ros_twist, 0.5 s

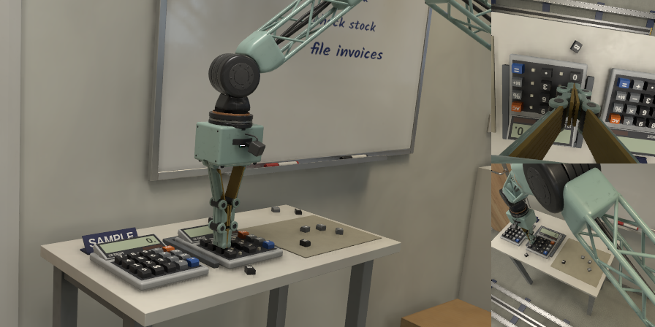R 935 -361 854, 0 0 -100, 100 0 0, 0. Base. Camera 1762 560 1248, -68 -71 -19, -73 68 8

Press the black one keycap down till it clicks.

twist: {linear: {x: 0.000, y: 0.000, z: -0.028}, angular: {x: 0.00, y: 0.00, z: 0.00}}
gripper: {position: 0.000}
cmd_vel: {linear: {x: 0.000, y: 0.000}, angular: {z: 0.000}}
